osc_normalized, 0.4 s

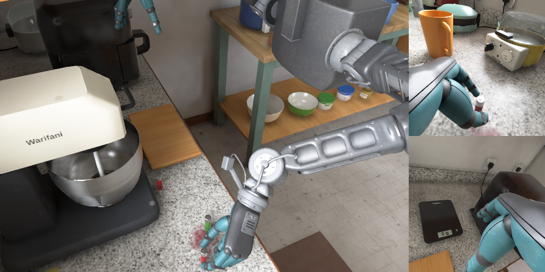R 575 -53 303, 10 13 -99, 72 -69 -2, 96, tips 15 -12 123, 21 106 124, 4 106 125, -13 107 122. L 619 474 38, 59 -23 -78, -36 -93 0, 19, tips 15 -23 125, 15 -70 125, 6 -43 74, -10 -40 66. Camera 756 766 669, -30 -67 -68, -91 41 0

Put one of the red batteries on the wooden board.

[0.000, 0.000, 0.000, 0.000, 0.000, 0.000, -1.00, 0.000, 0.000, 0.000, 0.000, 0.000, 0.000, 0.000, 0.000, 0.000, 0.000, 0.000, 0.000, 0.000, 0.000, 0.000, 0.000, 0.000, 0.000, 0.86, -0.002, -0.058, 0.006, -0.004, 0.049, 0.002, 0.000, 0.000, 0.000, 0.000, 0.000, 0.000]
